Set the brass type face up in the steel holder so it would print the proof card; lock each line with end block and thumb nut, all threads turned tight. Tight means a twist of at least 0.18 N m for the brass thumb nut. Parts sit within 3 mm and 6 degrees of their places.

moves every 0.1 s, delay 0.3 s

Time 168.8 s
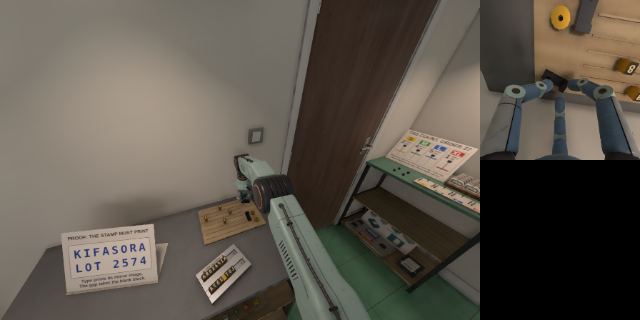C532 R505668422504600506400504502028t500478646i519512646m480511646e523581337

R499505504
R500509504500501500500
R500511502
R500510501
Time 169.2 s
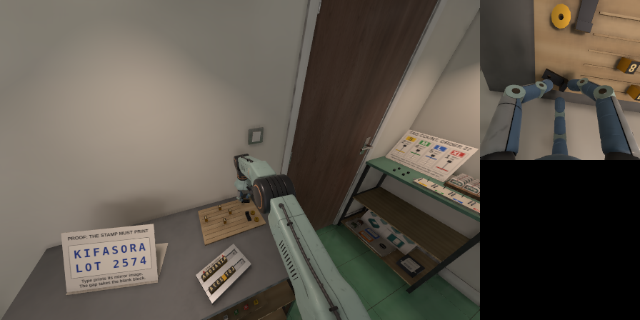C532 R504668423504600507400504502028t500478646i519512646m480511646e522583338

R500507500
R500504500
hold
hold
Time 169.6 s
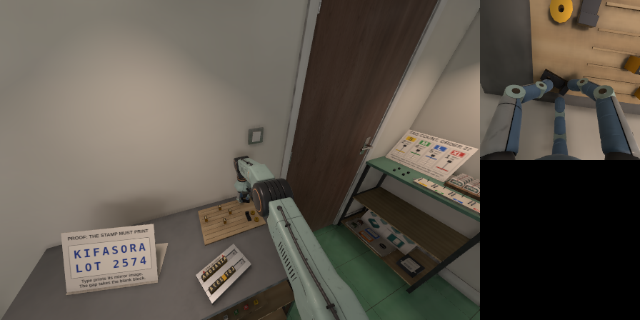C532 R504672424504600506400504502028t500478646i519512646m480511646e522586338

hold
Rt500505500i496498500m504498500
hold
Rt500505500i496497500m504498500
Rt500501500i500499500m501500500
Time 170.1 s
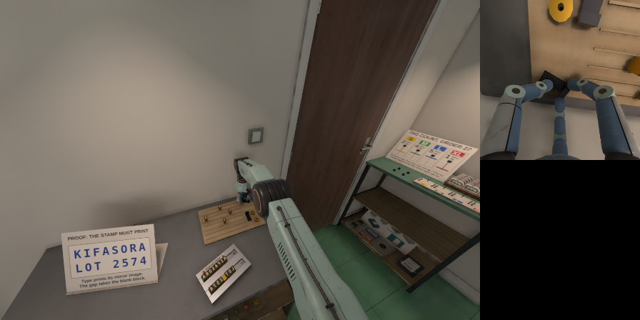C532 R504673424504600507400504502028t500478646i519511646m481511646e522586338

Rt500503498i495497497m505497497
Rt500507497i489495495m510495495
Rt500509496i486493493m514493493
Rm513494494
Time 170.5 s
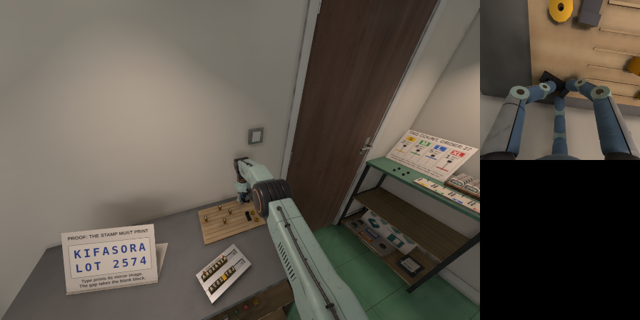C532 R504673424504600507400504502021t500484646i517509647m483509647e522586338

Rt500503498
Rm512497494
R500496500
R500491500
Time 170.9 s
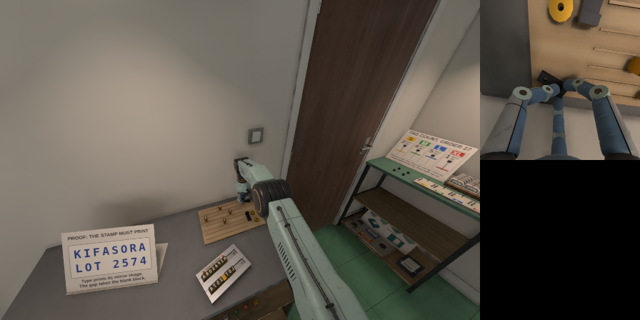C532 R504673424504600507400504502012t500491643i516505645m485505645e522586338

R500485498500499500500m512498495
R499480493500498500500
R497480485500496500500
R495486475500494500500
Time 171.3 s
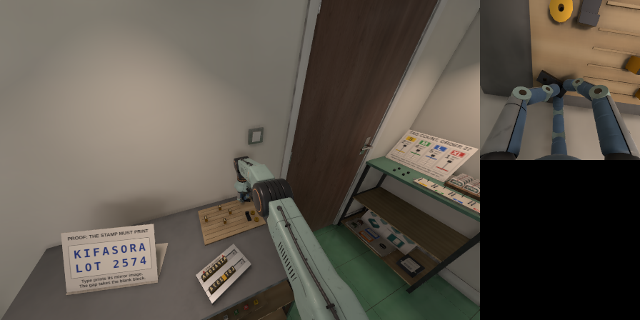C532 R504670424504600507400504502012t500491643i516505645m485505645e522584338

R492492463500491499500
R490496453499488499500t500501499
R489499446499486500500
R489500445499486500500
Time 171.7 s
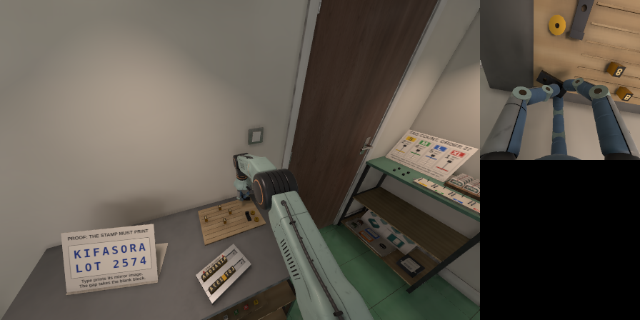C532 R502663413504600508400504493012t500491643i516505645m485505645e521567331

R489500444500485500500
R489500444500485500500
R489500444499486499500i487498494
R489501444499486499500
